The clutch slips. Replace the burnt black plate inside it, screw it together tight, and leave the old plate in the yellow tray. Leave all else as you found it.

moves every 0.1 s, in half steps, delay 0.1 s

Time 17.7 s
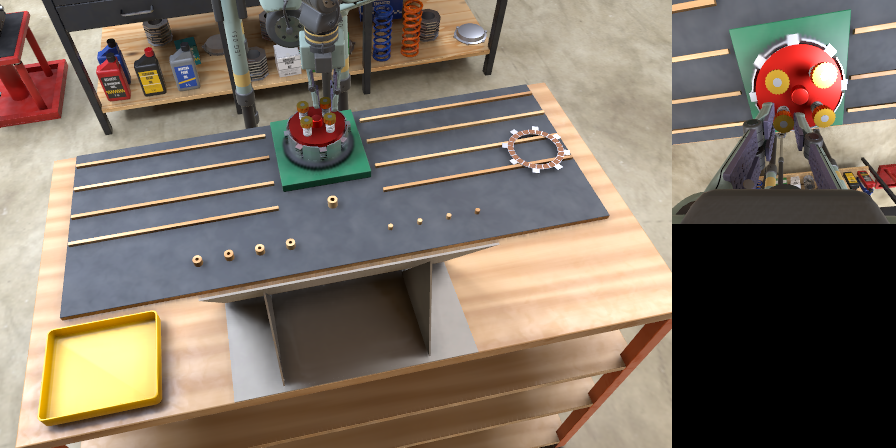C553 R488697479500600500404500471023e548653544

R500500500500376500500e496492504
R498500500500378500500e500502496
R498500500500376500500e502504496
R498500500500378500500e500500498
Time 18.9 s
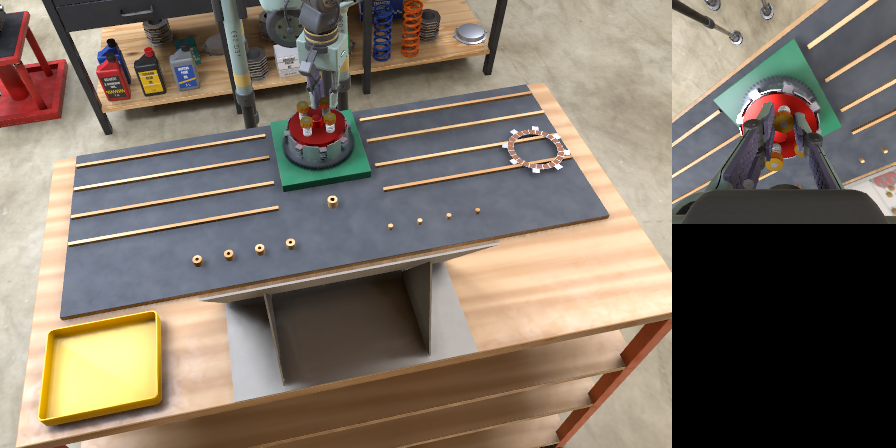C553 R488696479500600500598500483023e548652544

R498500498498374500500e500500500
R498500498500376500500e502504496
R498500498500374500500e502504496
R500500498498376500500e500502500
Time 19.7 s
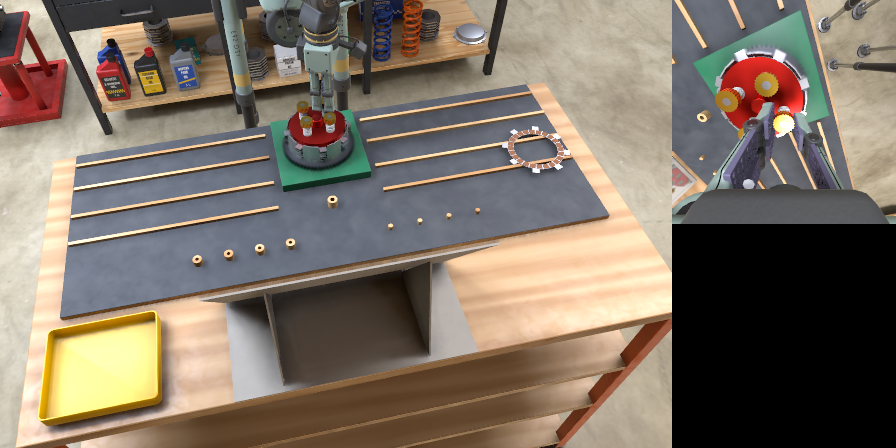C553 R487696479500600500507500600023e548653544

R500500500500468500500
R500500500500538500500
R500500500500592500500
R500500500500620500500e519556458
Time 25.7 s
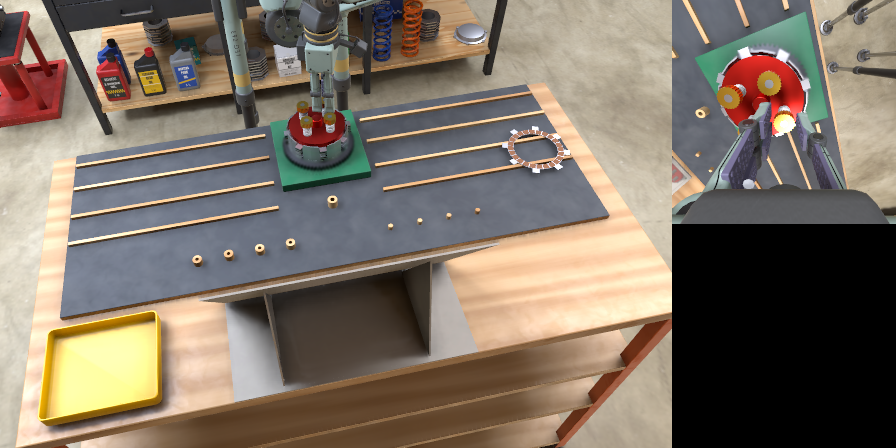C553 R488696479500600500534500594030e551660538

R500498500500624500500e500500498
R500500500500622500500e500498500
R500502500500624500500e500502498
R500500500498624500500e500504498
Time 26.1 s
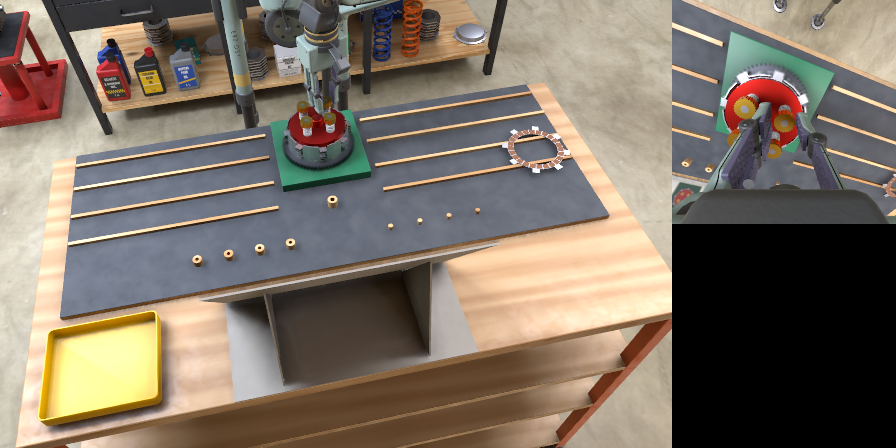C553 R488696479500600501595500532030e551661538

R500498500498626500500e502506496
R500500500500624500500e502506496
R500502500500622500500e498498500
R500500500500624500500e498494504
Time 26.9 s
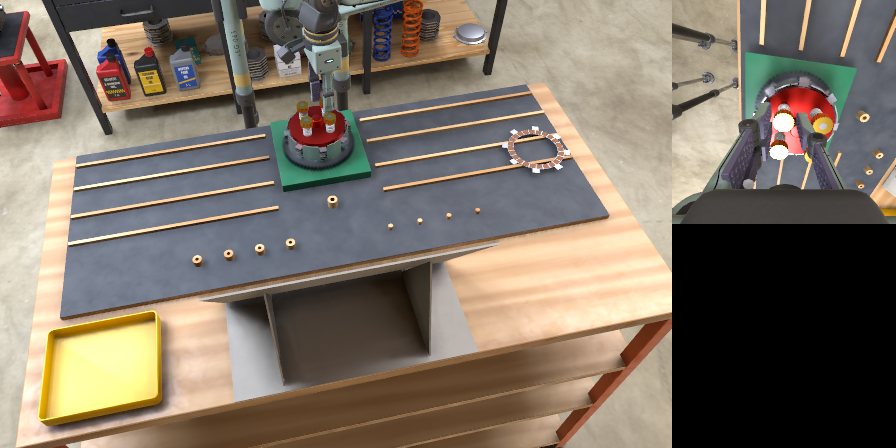C553 R487696479500600500521500402030e551661538

R500500500500622500500e500502498
R500500500500622500500e500496504
R500500500500622500500e500496504
R500500500500624500500e500500500
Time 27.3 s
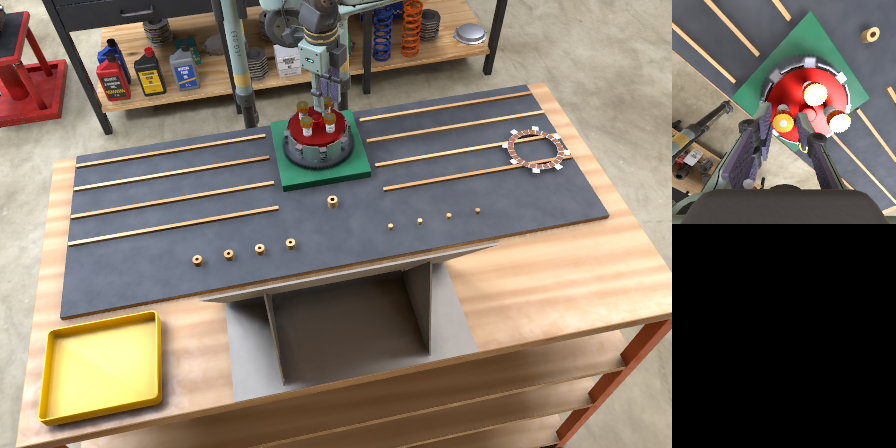C553 R488696479500600500430500429030e551661538

R500500500500626500500e502506496
R500500500500626500500e502506496
R500500500500622500500e502504498
R500500500500618500482e504522482
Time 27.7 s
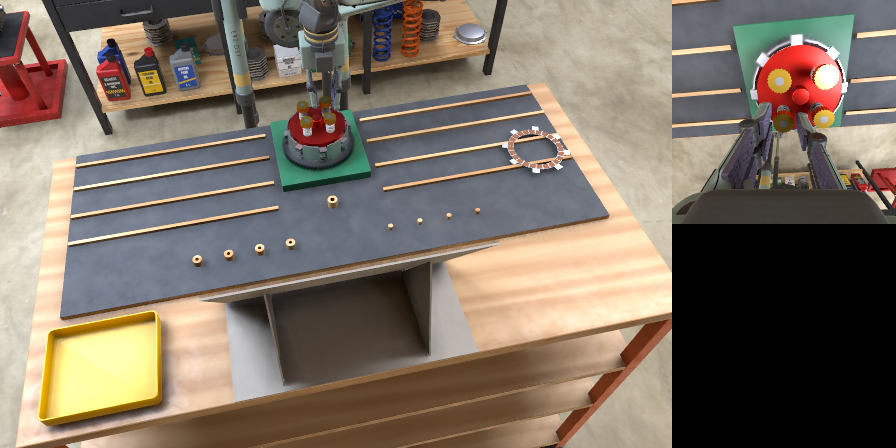C553 R487696479500600500401500511030e551662537

R500500500500580500500
R500500500500532500500
R500500500500466500500
R500498500500416500500e485442542
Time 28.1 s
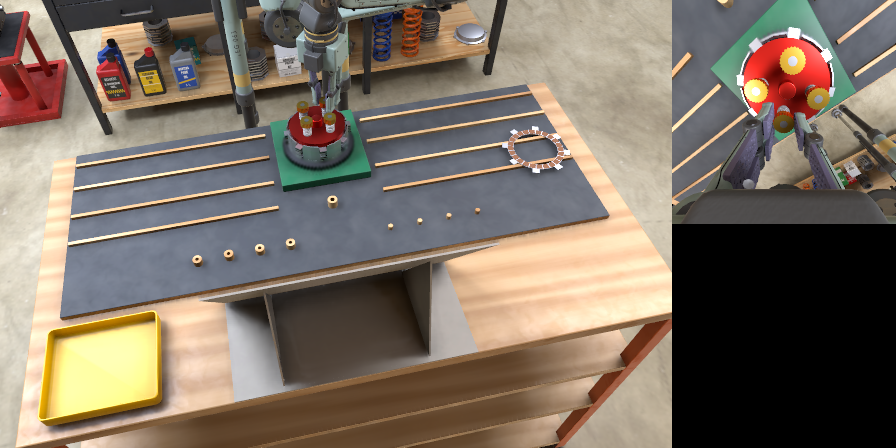C553 R488696479500600500407500536023e552664535

R500498500500392500500
R500498500500386500500
R500498500500386500500e483462526
R500498500500386500500e496494502
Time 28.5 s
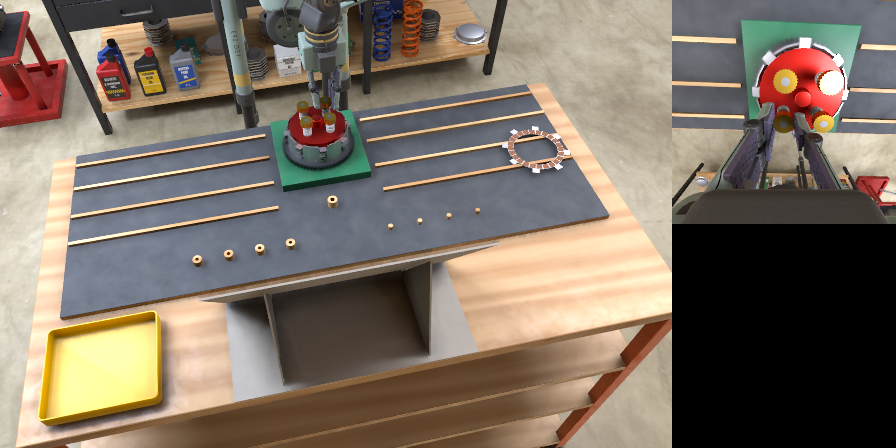C553 R488696479500600500406500467023e549653543

R500498500500388500500e500502496
R498498500500386500500e500500498
R498498500500386500500e500502496
R498498500500386500500e500500498
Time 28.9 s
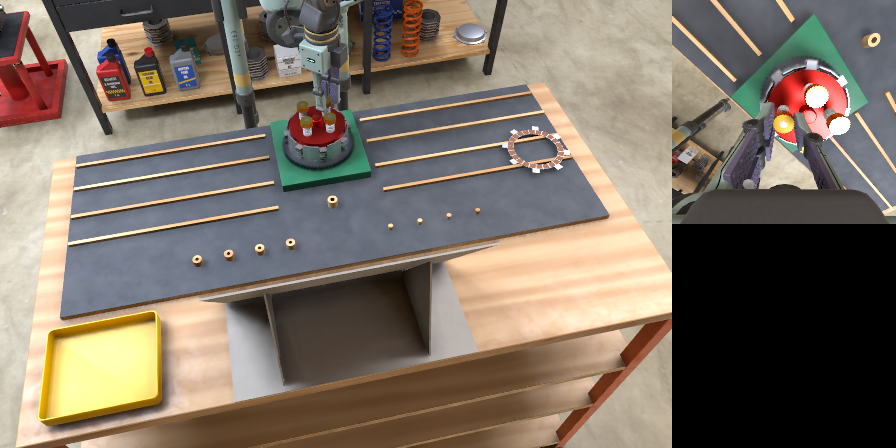C553 R488696479500600500469500405023e548653544

R498498500500384500500e502502496
R498498500500386500500e498496500
R498498500500386502500e498498500
R498498500500384502500e498496502
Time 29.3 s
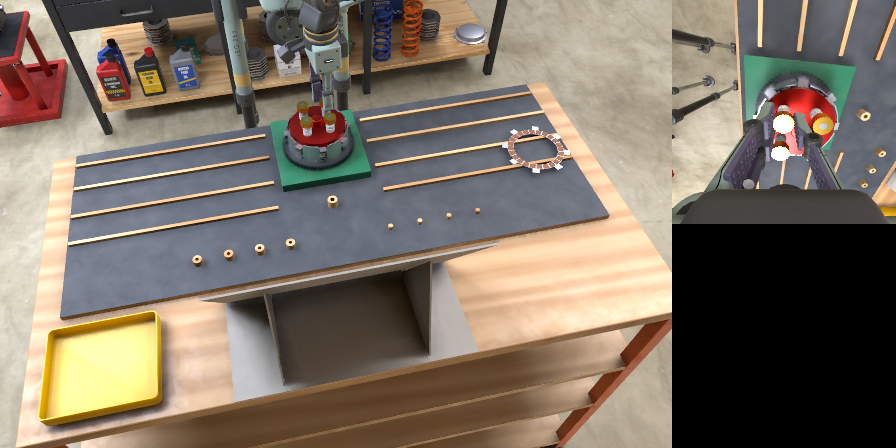C553 R488696479500600500548500413023e548652544

R498498498500386500500e500498498
R498498498500388500500e502504496
R498498498500388502500e502504498
R498498498498388500500e502504498
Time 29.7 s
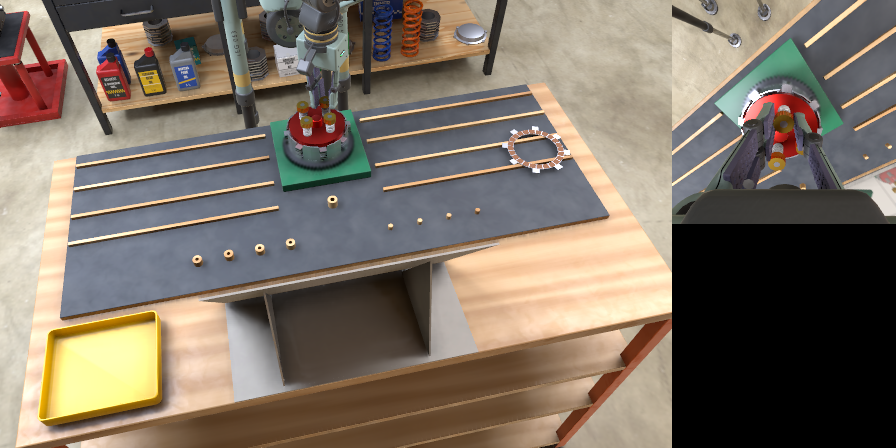C553 R488696479500600501594500466023e548652544

R498498498498384500500e498496502
R498498498498384500500e500500500
R498498498500384500500e498494502
R500498498500384500500e500500500
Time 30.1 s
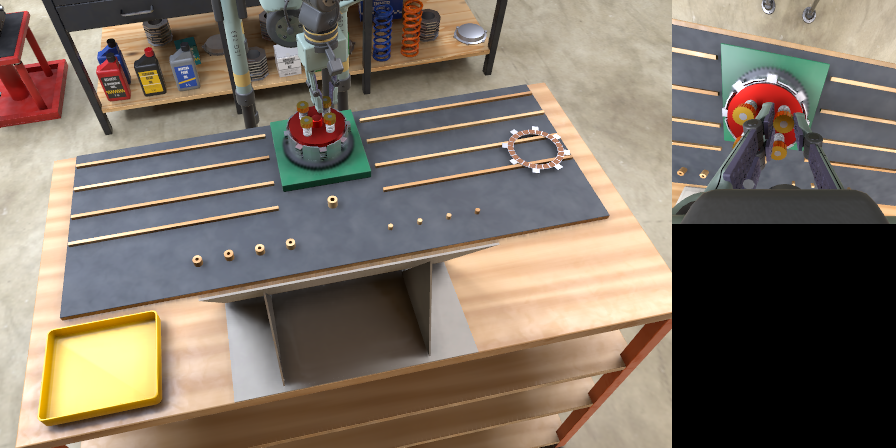C553 R488696479500600501583500555023e548652544

R500496498498384500500e500502498
R500496498500380500500e502502498
R500496498500374500500e500498498
R500496498500382500500e498496500
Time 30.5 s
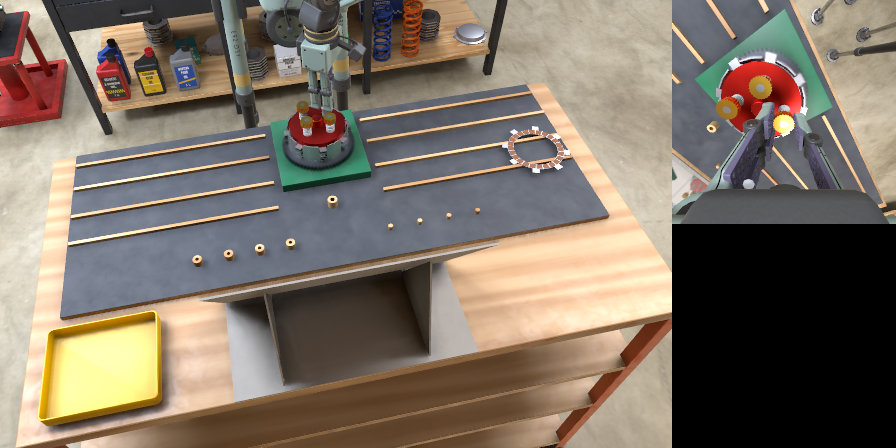C553 R488695479500600501513499599023e548652544

R500496500498424498500
R500498500
R500500500500496500500
hold
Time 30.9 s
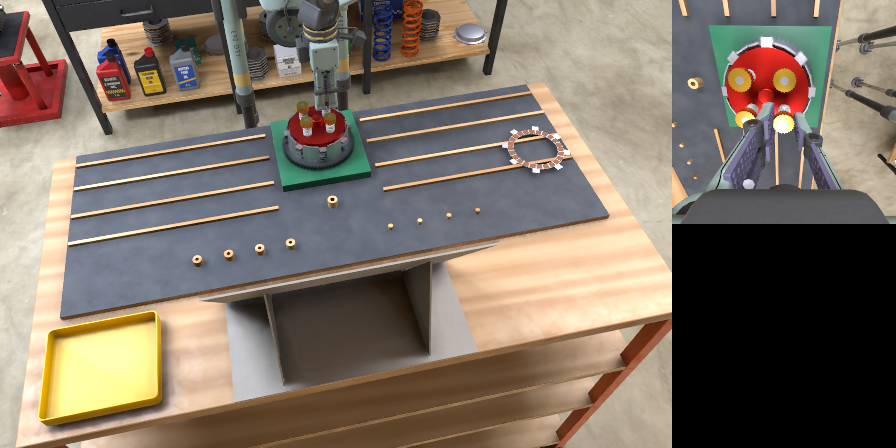C553 R487695479500600500480500598023e547650545

R500496500e504508494
R500480500e504512486
R500464496500502500500e500504482
R496460484500514500500
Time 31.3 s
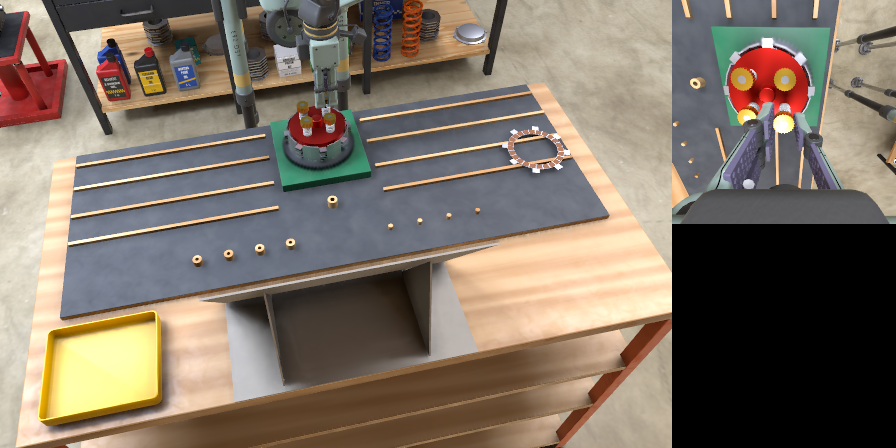C553 R488691479500600500480500598023e548652543

R493466468500532500500
R487482448500562500500
R485496432500590500500
R482504416500606500500
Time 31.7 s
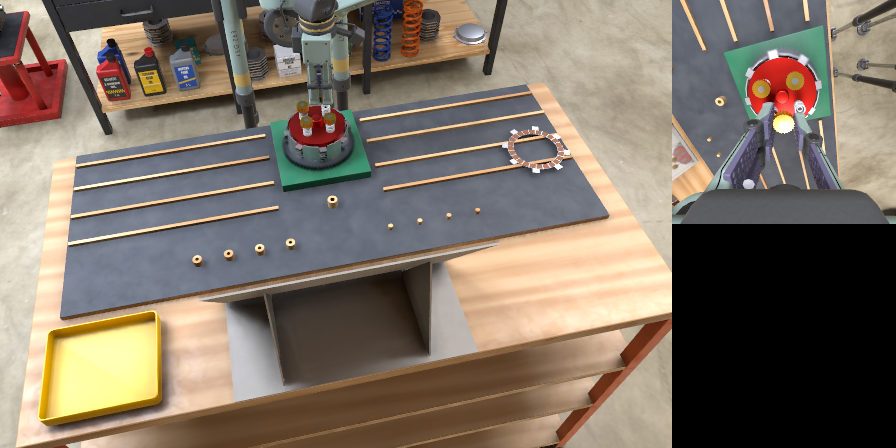C553 R485686469500600500521500598023e547654528

R478506408500610500500e476518401
R478510406498608498500e470504417
R478514406496608500500e465496429
R480520408498608500500e469510431
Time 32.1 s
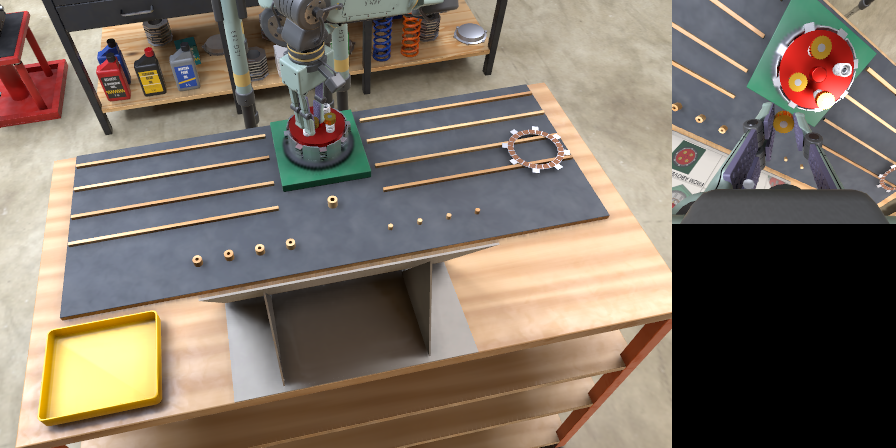C553 R481688449500600501584500554023e541657509

R482526414498608500500e467504441
R482530418498608500500e469516441
R482534420496610502500e469516445
R482540416498610502500e467520445
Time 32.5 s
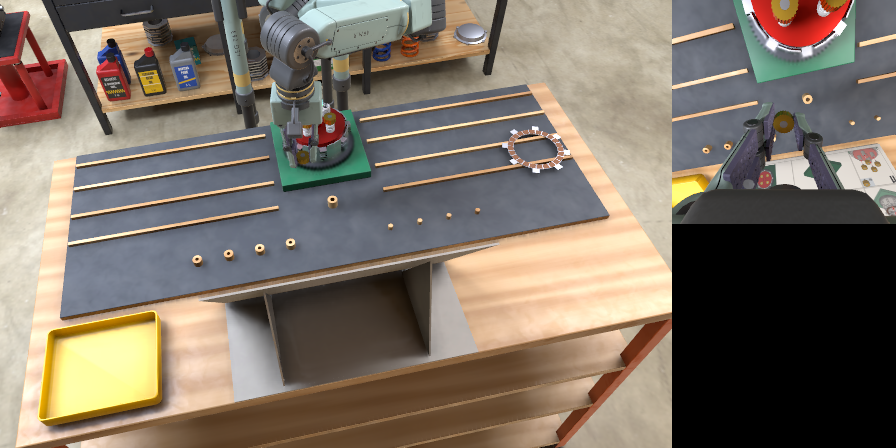C553 R477693434500600501599500488023e536659499

R484542414498608500500e463526443
R482542414498604500500e459526443
R484538422496594500500e461512455
R487530438496576500500e467506467
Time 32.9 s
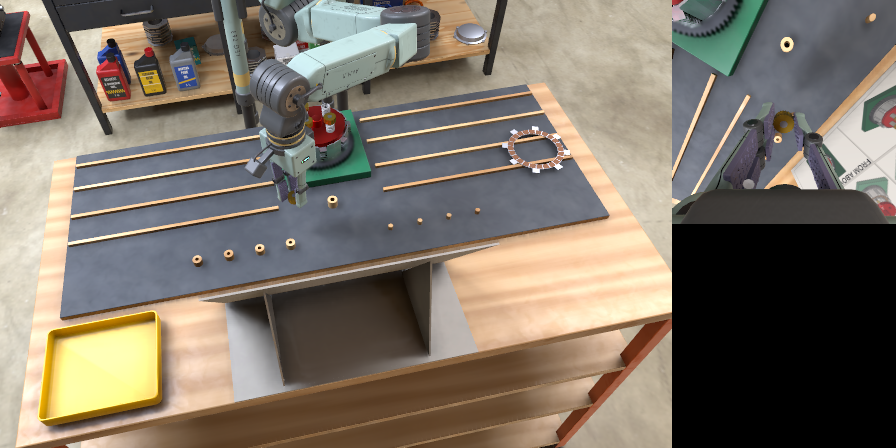C553 R473703414500600501558501418023e525664484

R493520458498552500500
R496508478498526502500
hold
hold
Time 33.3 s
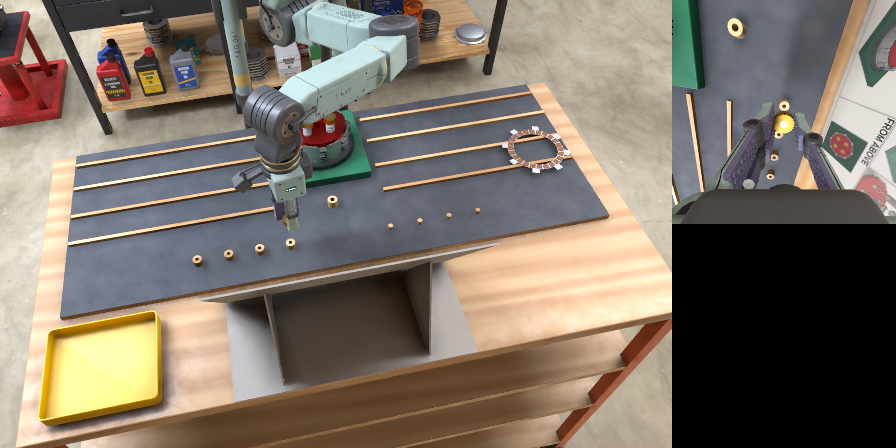C553 R472706409500600500537500407023e522666481

hold
hold
hold
R498514500
R494530498
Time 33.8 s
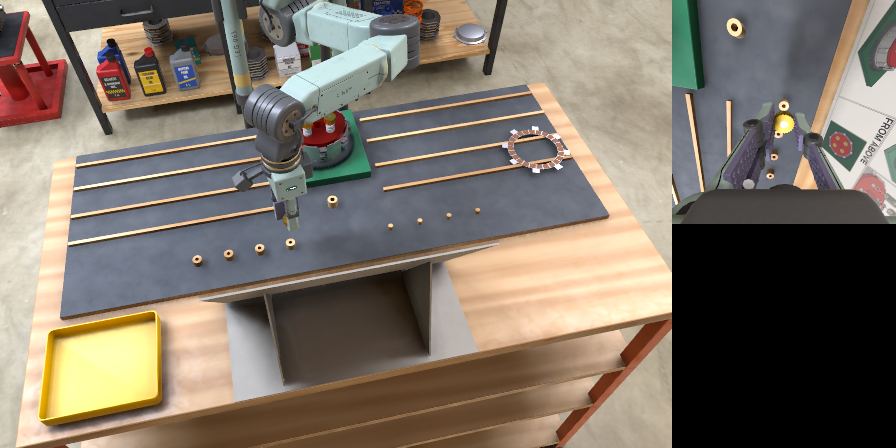C553 R472706409500600500537500407023e522666481

R492544496
R494544496
R498538500
R500528500
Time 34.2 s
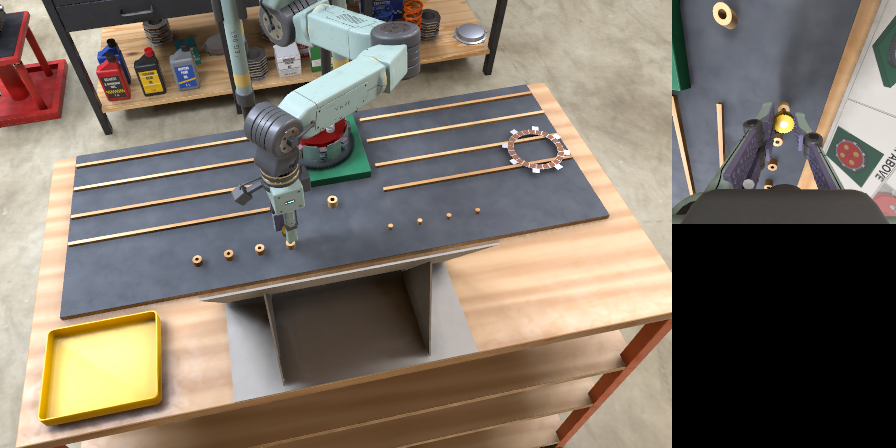C553 R471715408500600500537500407023e523670480

R500524500
R500520500
R500518500
R500514500
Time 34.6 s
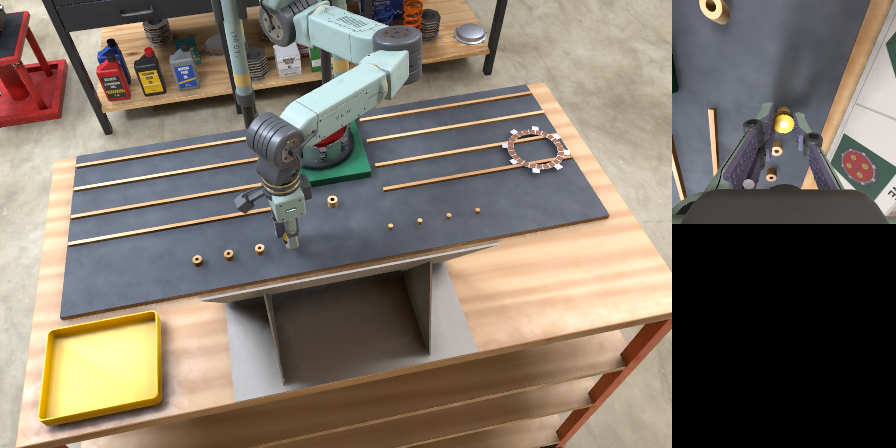C553 R471720408500600500537500407023e524672480

R500510500
hold
hold
R500500500500500500510
R500500500500500500508
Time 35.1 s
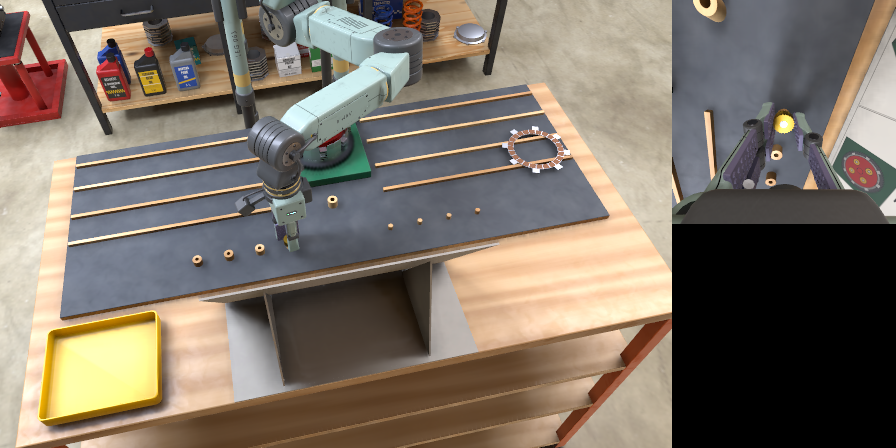C553 R471721408500600500537500407023e524673480

hold
hold
R500496500
R500480500
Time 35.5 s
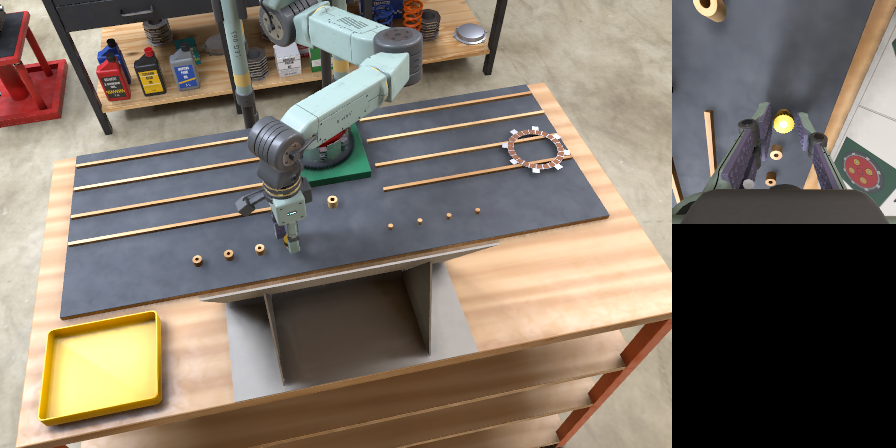C553 R471721408500600500537500407031e524673480

R500462502500502500500
R500450514500506500500
R503446528500516500500
R507452544500550498500
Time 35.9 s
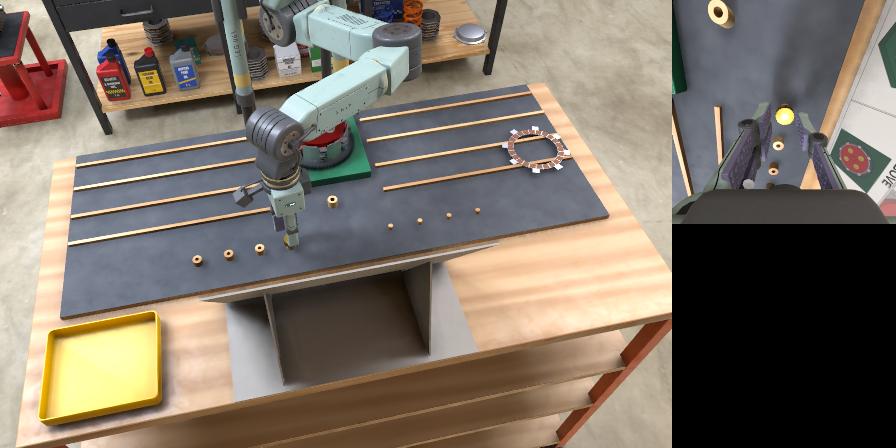C553 R471713410500600500534500406031e525668482

R509458558500586500500e527470537
R509460572502604500500e535472547
R512454584502610500500
R512454584502610500500e535478553
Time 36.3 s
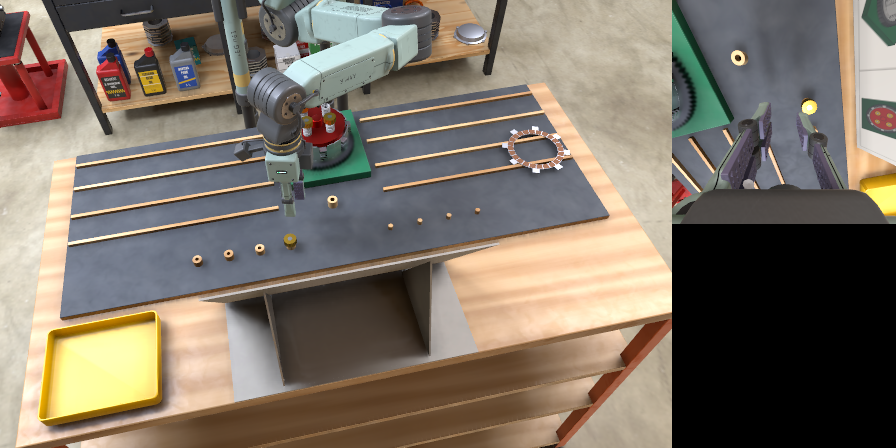C553 R473703423500600500474500403031e531664491

R512456580502610500500e533480551
R509462570502610500500e525482543
R507470560502610500500e521492534
R511472570502606500500e523488546
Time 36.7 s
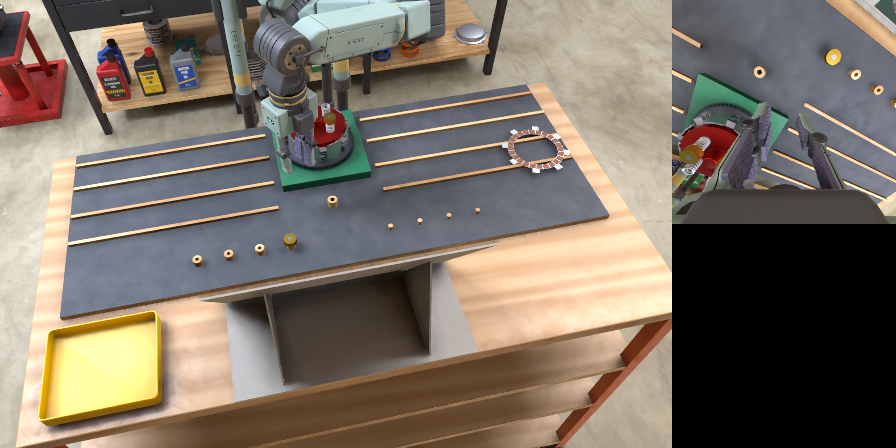C553 R475695439500600499413500451031e537660500

R512470586502602500500e529492555
R514470596500594500500e531486567
R512478590502582500500e527494559
R509486570502568500500e521512536
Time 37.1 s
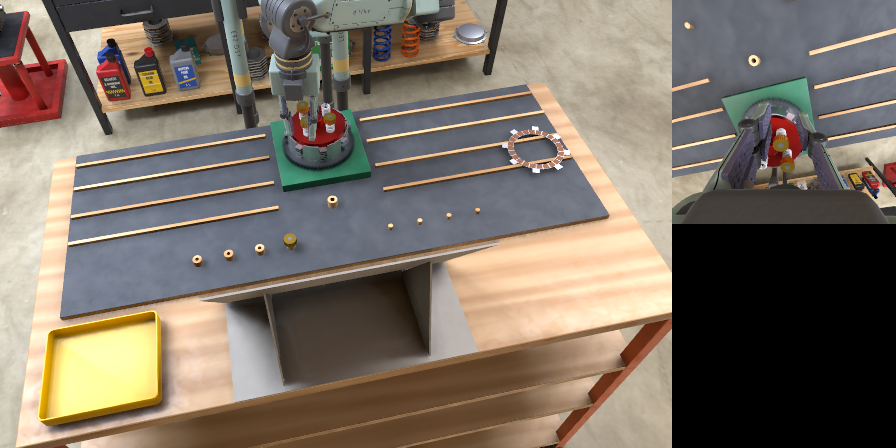C553 R477689457500600499402500520031e543658513

R505494544502550500500
R504498522502528500500
hold
hold
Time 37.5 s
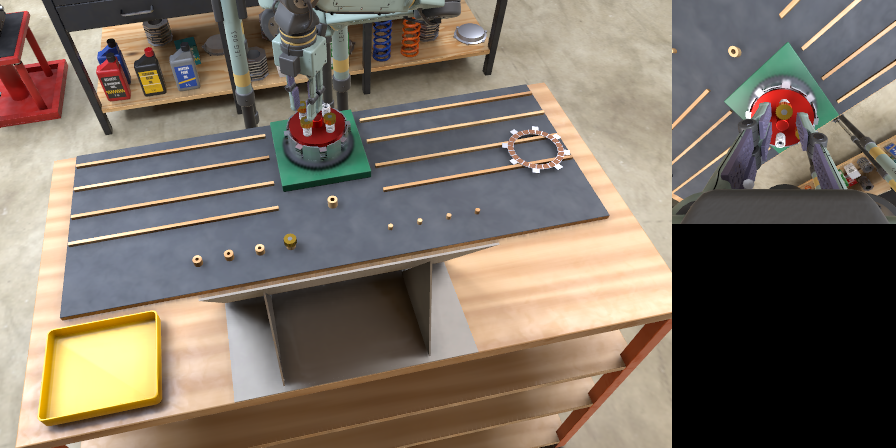C553 R478688465500600499412500548031e545661515

hold
R500514500
R500526500e504496512
R500530498e504486520
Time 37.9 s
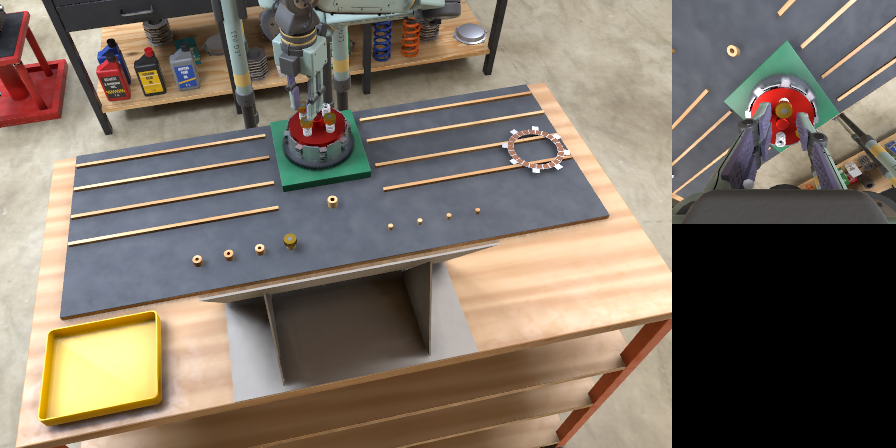C553 R478689465500600500412500548031e546662515

R498524500e502486518
R498520500e502498510
R500518500e502504504
R500516498
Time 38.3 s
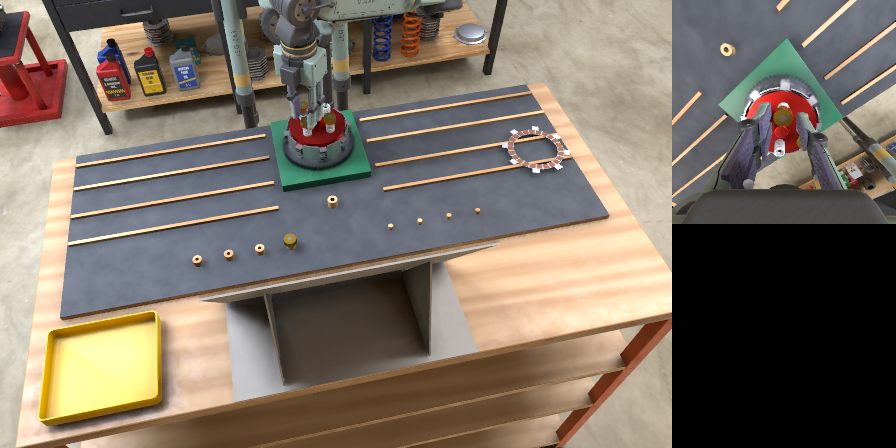C553 R478695465500600500412500548031e546660518

R500516500
hold
hold
hold
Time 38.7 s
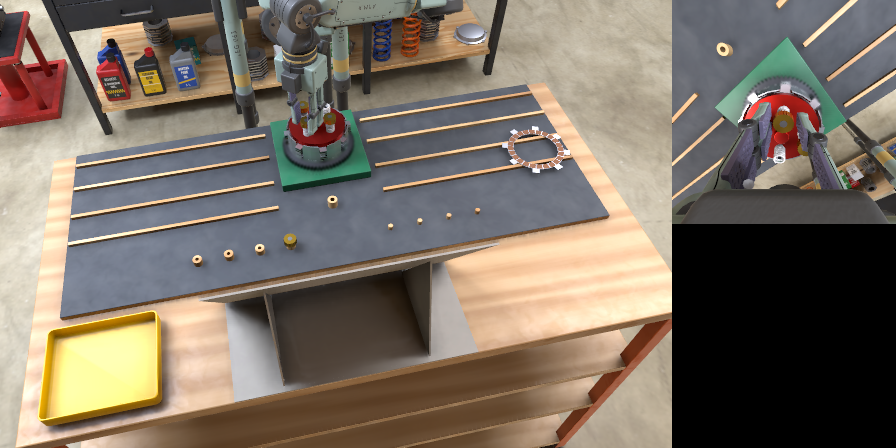C553 R478697465500600500412500548031e547662518

R500500500500500500481
hold
hold
hold
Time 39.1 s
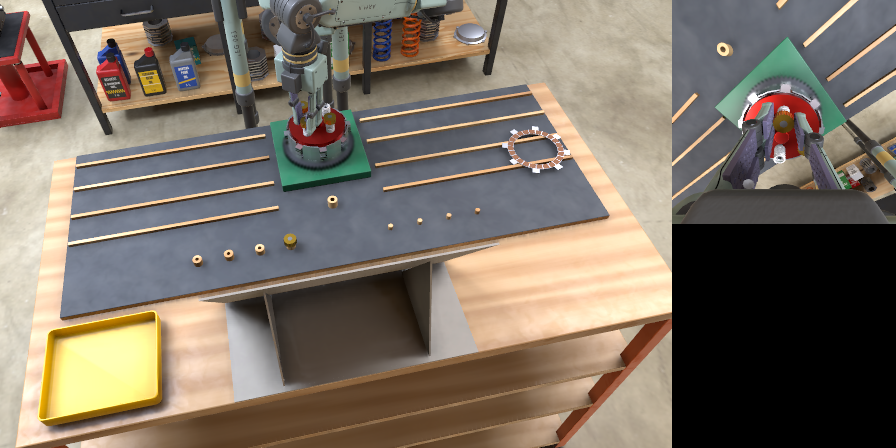C553 R478697465500600500412500548024e547662518

R500500500
hold
hold
hold
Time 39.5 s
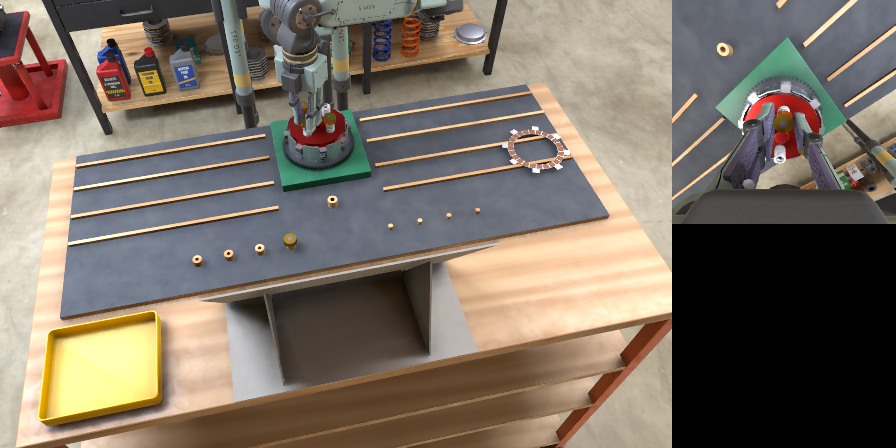C553 R478697465500600500412500548023e547662518

hold
hold
R500500500500482500500
R500500500500462500500
R500500500500438500500
